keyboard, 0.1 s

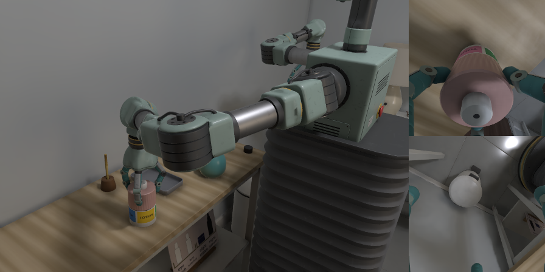R 504 428 1579, 0 100 0, -59 0 -81, 142, tips 0 -82 147, 71 41 147, -71 41 147. L -154 561 816, 0 100 0, 87 0 49, 70, tips 0 42 146, 37 -22 146, -38 -22 146. Base. Camera 657, 2 42 91, 100 -4 0

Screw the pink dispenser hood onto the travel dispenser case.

L> r1 e10 x15
